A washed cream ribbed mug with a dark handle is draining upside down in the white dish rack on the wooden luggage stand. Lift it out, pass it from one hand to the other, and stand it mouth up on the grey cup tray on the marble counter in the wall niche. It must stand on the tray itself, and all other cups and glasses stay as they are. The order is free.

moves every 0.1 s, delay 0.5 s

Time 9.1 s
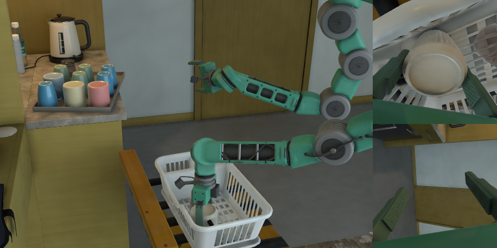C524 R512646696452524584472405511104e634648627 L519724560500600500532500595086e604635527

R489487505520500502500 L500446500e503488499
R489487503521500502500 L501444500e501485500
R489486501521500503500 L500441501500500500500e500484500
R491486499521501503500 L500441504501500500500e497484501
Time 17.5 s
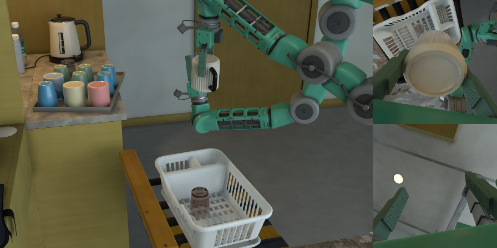C524 R511613662488402516469488406104e609652632 L520607608497599511528490596086e592582551

R510502477511504507500 L501488533
R508502483508504505500 L500492524502499501500
R505502490505502503500 L499496513
hold
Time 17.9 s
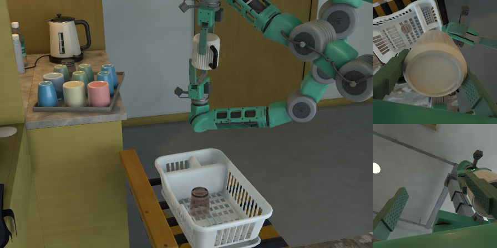C524 R516612652498400498462503408104e607652633 L521596627496599514526487596086e589569562

hold
hold
hold
R500486498
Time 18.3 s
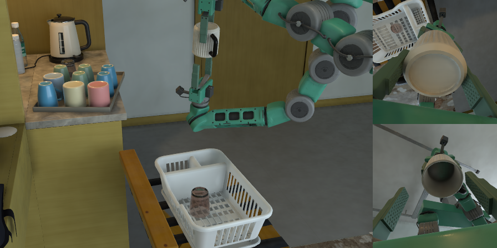C524 R520613643506401484456512411104e606652633 L521592640495599516525486596086e589560567

R501473496
R502463495
R502463495
R501468495
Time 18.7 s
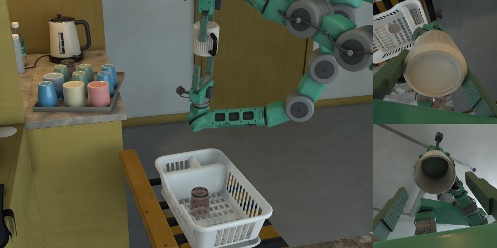C524 R520613643506402483456512411104e606652633 L521592640494599516525486596086e589560567

R501477496500500500466 L500499500
R500487498
R500494499
hold
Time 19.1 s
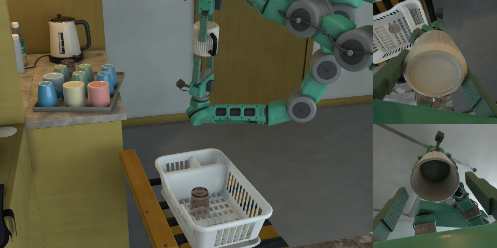C524 R521602641506402483456512411104e609652632 L521592640494599516525486596086e589560567

hold
hold
hold
hold
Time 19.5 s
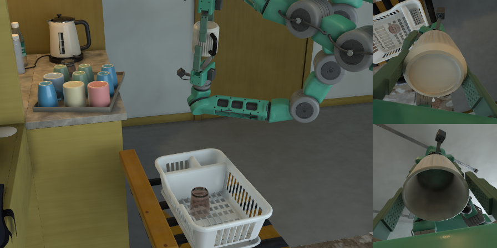C524 R521594640506402483456512411104e610652632 L521592640494598516525486596086e589561567

hold
hold
L500500500500500500517
hold
